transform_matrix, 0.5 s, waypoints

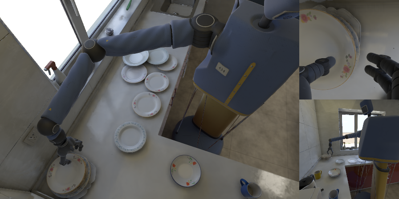R 935 -468 139, 12 4 -99, -93 -34 -12, 66, tips 0 -41 176, 15 48 177, -15 47 177. Base. Camera 818 80 1253, -37 -36 -86, -67 74 -2
matrix: 0.345 -0.931 0.116 0.935 -0.938 -0.343 0.042 -0.468 0.000 -0.123 -0.992 0.139; gripper: 0.066; thumb: 0.000 -0.041 0.176; index: 0.015 0.048 0.177; middle: -0.015 0.047 0.177
base: 0.000 0.000 0.000

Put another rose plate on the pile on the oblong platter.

matrix: 0.347 -0.923 0.165 0.934 -0.938 -0.341 0.062 -0.467 0.000 -0.177 -0.984 0.152; gripper: 0.056; thumb: 0.000 -0.040 0.176; index: 0.015 0.039 0.179; middle: -0.015 0.039 0.179
base: 0.000 0.000 0.001
